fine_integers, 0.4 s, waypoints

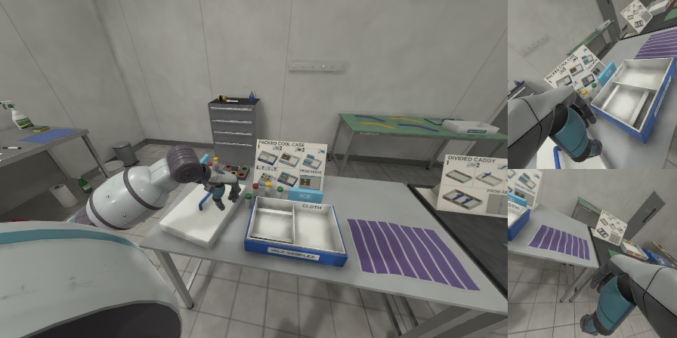R 460 -424 232, 1 0 -100, 100 0 1, 60, tips 22 18 153, 30 98 155, 6 98 155. L 457 433 227, 0 -1 -100, -100 0 0, 35, tips 21 -30 153, 30 -86 154, 6 -86 154. Base. Head 39 34. Camera 151 56 698, 65 52 -56, 63 -78 0
46029,-42399,23170,22194,22218,101,6019,2173,1772,15345,2972,9843,15486,593,9818,15454,45695,43339,22716,22198,-22178,93,3542,2146,-2998,15327,2958,-8573,15437,599,-8586,15444,0,0,0,6784,5893

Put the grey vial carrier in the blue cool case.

46018,-42393,23189,22196,22221,102,5963,2168,1793,15345,2970,9867,15488,588,9853,15448,45686,43314,22726,22200,-22180,92,3563,2167,-3022,15327,2957,-8619,15471,595,-8579,15447,-506,4635,-208,6784,5892
